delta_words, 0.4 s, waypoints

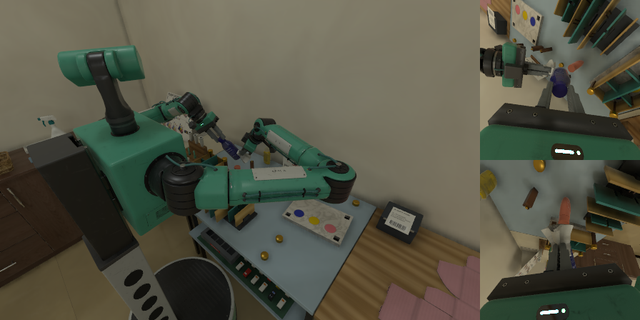R -19 557 884, -47 80 39, -37 22 -90, 3. L -121 479 891, 56 83 -2, -78 54 32, 29. Base. Camera 772, -3 56 83, 100 6 0

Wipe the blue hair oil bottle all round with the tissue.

R left 51 up 62 near 4 ccw 1 open 1 L up 1 near 1 tipaway 4 cw 7 tipright 1 close 29 B500500500
